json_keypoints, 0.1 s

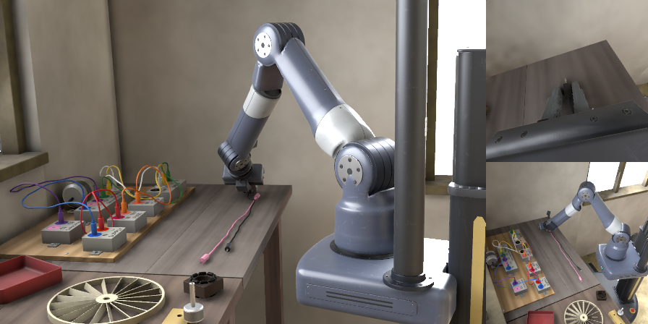R 529 -343 16, 22 -76 -62, -96 -29 0, 21. Base. Camera -314 1203 458, 48 -86 -20, -88 -48 -4
{"arm": {"points": [502.0, -252.4, 89.4, 548.2, -337.3, 15.4, 509.0, -349.0, 15.6]}, "base": [0.0, 0.0, 0.000]}

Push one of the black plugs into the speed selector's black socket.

{"arm": {"points": [501.9, -252.4, 89.5, 538.1, -340.2, 15.6, 518.9, -345.9, 15.7]}, "base": [-0.1, 0.0, 0.000]}
